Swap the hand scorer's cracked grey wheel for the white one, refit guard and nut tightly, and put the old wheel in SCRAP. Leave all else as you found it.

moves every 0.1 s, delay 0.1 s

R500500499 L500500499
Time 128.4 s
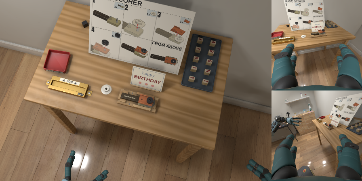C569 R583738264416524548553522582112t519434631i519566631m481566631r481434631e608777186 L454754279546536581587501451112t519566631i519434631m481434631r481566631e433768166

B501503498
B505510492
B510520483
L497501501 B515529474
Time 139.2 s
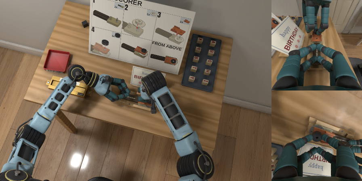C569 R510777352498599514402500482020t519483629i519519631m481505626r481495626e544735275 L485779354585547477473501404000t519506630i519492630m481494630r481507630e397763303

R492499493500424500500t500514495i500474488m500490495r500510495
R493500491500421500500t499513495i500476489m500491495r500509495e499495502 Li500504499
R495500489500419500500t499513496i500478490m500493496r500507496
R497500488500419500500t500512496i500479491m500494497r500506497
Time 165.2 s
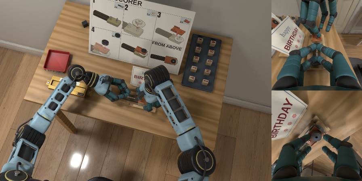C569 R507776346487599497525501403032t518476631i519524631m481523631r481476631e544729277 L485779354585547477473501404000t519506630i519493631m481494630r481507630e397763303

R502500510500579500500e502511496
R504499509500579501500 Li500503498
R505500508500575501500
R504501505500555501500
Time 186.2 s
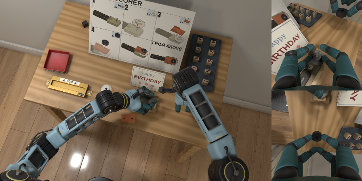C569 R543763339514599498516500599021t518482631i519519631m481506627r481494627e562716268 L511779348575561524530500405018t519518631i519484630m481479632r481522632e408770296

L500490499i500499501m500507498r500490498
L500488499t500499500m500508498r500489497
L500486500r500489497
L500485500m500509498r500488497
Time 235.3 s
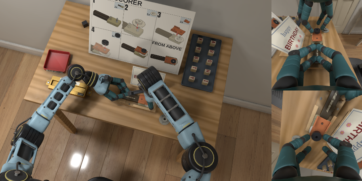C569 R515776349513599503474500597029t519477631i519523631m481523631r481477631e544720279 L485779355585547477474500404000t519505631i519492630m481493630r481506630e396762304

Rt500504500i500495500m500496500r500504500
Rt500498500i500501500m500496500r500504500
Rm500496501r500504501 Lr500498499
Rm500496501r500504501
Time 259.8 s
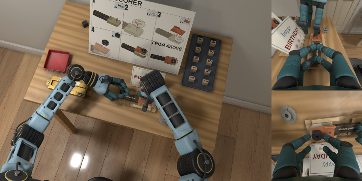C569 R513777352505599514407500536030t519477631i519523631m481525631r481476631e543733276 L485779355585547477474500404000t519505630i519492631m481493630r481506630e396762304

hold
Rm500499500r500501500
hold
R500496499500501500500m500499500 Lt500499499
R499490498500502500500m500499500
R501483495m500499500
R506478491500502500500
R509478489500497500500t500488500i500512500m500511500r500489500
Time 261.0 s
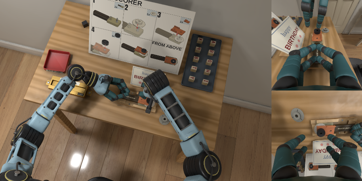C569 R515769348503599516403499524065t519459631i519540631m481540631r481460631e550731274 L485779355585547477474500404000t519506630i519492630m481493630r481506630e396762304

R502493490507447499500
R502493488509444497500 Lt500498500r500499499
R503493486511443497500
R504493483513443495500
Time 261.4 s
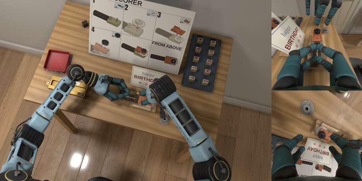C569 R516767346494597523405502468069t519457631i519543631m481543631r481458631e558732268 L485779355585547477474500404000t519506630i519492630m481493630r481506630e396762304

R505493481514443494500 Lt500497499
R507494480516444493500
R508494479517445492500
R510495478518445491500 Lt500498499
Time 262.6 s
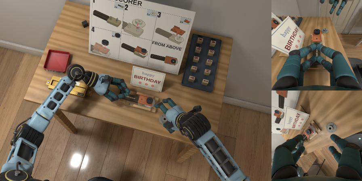C569 R526763327464582545551558436070t519457631i519543631m481543631r481458631e582732234 L485777354585548478474500403000t519506630i519492630m481493630r481507630e395762303

R521499481531454482500 L503486474498473506500t500522501i500480501m500479501r500521501
R521500484532455481500 L508489465498461508500m500484500e468514466
R521500485534456480500 L516491458498451509500r500508500e482520462
R522501487535457479500 L531492456498449508500t500501500e515527466
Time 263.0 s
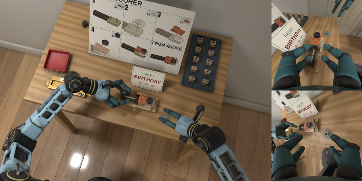C569 R532762321455573551582557491070t519457631i519543631m481543631r481458631e585730221 L486774347584555502504498400039t519528631i519473631m481473631r481527631e385766294

R522500488536459478500 L550493459499453506500i500499500m500499500e551530475
R521500491534463479500 L565492466499461504500e560509511
R517499494529470483500 L567494474500471502500t500499500i500501500m500501500r500499500e547470558
R513499495524477486500 L560499483500478502500e537436585
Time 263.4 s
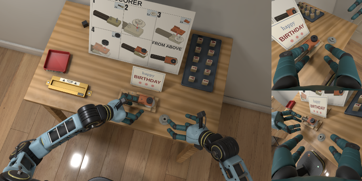C569 R539762318447565555584530545070t519457631i519543631m481543631r481458631e586727212 L501772335569561539550498414040t519528631i519471631m481472631r481528631e400770294

R509498497520481488500 L551506490500483502500e540425581
R507499497517485490500 L545513495499485503500e551432558
R505498497514488492500 L544516496500487503500e558447534
R503499497509492495500 L535519497500490503500e548465517
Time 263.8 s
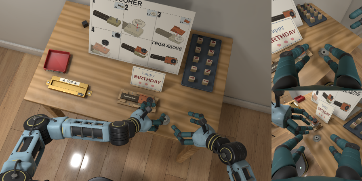C569 R542762317444559558575507566070t519457631i519543631m481543631r481458631e586727209 L519774331559562551566498425039t519528631i519472631m481472631r481528631e414750315

R501499498 L523518498e533477508
L511514500
hold
hold
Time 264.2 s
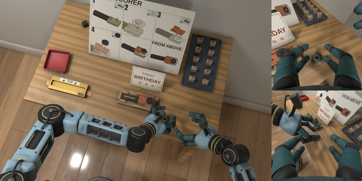C569 R543762316443558558571500570070t519457631i519543631m481543631r481458631e586726209 L527779330554563555571500430039t519528631i519472631m481472631r481528631e423744317

hold
hold
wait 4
R498499499
R497499499
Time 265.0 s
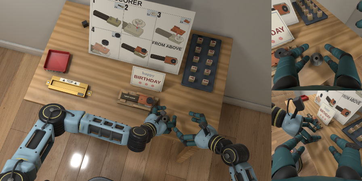C569 R543762316442558558571501570070t519457631i519543631m481543631r481458631e586726209 L527780330554564555571500430039t519528631i519472631m481472631r481528631e423744317

hold
hold
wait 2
L498503499
L498506499e500496502
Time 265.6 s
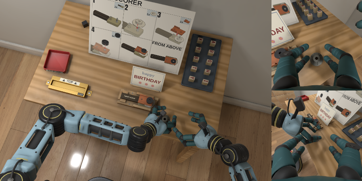C569 R542762316442558558571501570070t519457631i519543631m481543631r481458631e586726209 L527780330554564555571500430039t519528631i519472631m481472631r481528631e423744317

L498510499e500494503
L498511499e501492504
L498511500e501493503
L498510500e501494503
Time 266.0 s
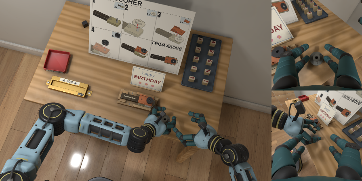C569 R542762316442558558571501570070t519457631i519543631m481543631r481458631e586726209 L527783330554564555571500430039t519528631i519472631m481472631r481528631e423742318

hold
hold
hold
hold
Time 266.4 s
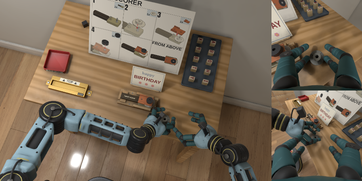C569 R542762316442558558571501570070t519457631i519543631m481543631r481458631e586727209 L527785330554564555571500430039t519528631i519472631m481472631r481528631e423741318

Lt500494500i500506500m500505500r500495500
hold
Lt500494500i500506500m500505500r500495500
Lt500495500i500506500m500505500r500495500
Lt500499500i500502500m500502500r500498500
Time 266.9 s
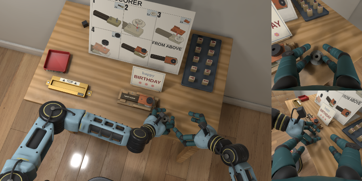C569 R542762316442558558571501570070t519457631i519543631m481543631r481458631e586727209 L527785330554564555571500430027t519521631i519478631m481477631r481523631e423741318

Lt500492498i500511497m500511497r500489497
Lt500486495i500520492m500521492r500479492
L499499499t500484494i500523490m500525490r500475490
L499498499t500505502i500494502m500504500r500496500
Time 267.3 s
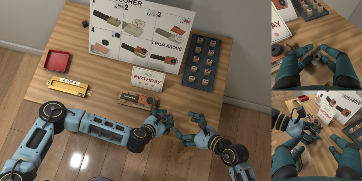C569 R542762316442558558571501570070t519457631i519543631m481543631r481458631e586727209 L527785330554564555571500430002t519510628i519492627m481478631r481521631e423741319

L499495499
L499492499m500505500r500495500
L499489500m500506499r500495499
L499487500r500494499
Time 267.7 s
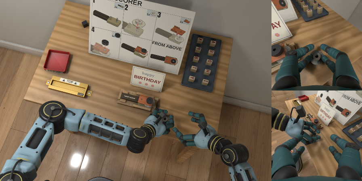C569 R542762316442558558571501570070t519457631i519543631m481543631r481458631e586727209 L527784330554564555571500430018t519518631i519483631m481478632r481521632e423741319

L499488500m500507498r500494498
L499489500r500493498
Lm500508498
Lr500492497
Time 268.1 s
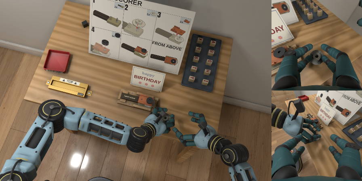C569 R542762316442558558571501570070t519457631i519543631m481543631r481458631e586727209 L527780330554564555571500430020t519518631i519482631m481478632r481521632e423739319

Lm500509497
L499499499m500510497r500491497
Lr500490497
Lm500511497
L497497499m500511496r500489496
L492492499m500512496
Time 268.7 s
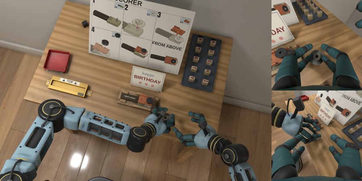C569 R542762316442558558571501570070t519457631i519543631m481543631r481458631e586727209 L527780330554564555571500430020t519518631i519482631m481479632r481522632e423739319

L483481499500498500500r500488496
L472469498500497500500m500513495r500487496
L460456497500495499500m500503499r500496499
L449447498500493500500m500495502r500505502
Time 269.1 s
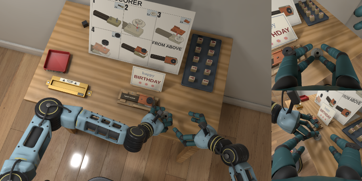C569 R542762316442558558571501570070t519457631i519543631m481543631r481458631e586727209 L522774330553564556572500431020t519518631i519482631m481489628r481511628e418736322

L441442501500492500500m500493503r500507503
L435443505500491500500m500494502r500506502
L430448510500491501500
L427455517500490501500
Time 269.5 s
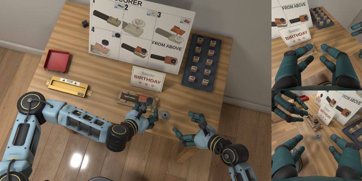C569 R542762316442557558571501570070t519457631i519543631m481543631r481458631e586727209 L504756331549563560578499437020t519518632i519482631m481483631r481517631e403729324

L424463524500490501500
L423473531500489501500
L423484538500489501500
L424495544500490501500
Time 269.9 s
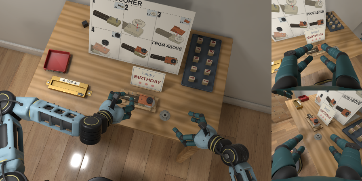C569 R542762316442557558571501570070t519457631i519543631m481543631r481458631e586727209 L480745339543564564584499445020t519518632i519482631m481482631r481518631e381723320

L426505549500490500500
L429513552500491500500
L433520553501491500500
L436525555501491501500
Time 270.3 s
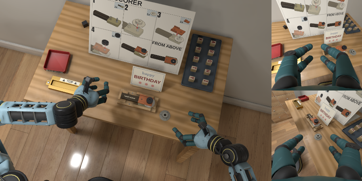C569 R542761316442558558571501570070t519457631i519543631m481543631r481458631e586727209 L460746352537564568588499453020t519518632i519482631m481482631r481518631e364720310

L438527555501492501500
L438529556500492500500
L438529556500492500500
L438530556500492500500
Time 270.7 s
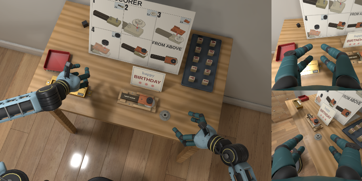C569 R542761316442558558571501570070t519457631i519543631m481543631r481458631e586727209 L441754370530564571592500461020t519518632i519482631m481482631r481518631e354718299

L440530555501492500500
L442531553501491500500
L448532547501492500500e504505505
L457531539501494500500e506504508
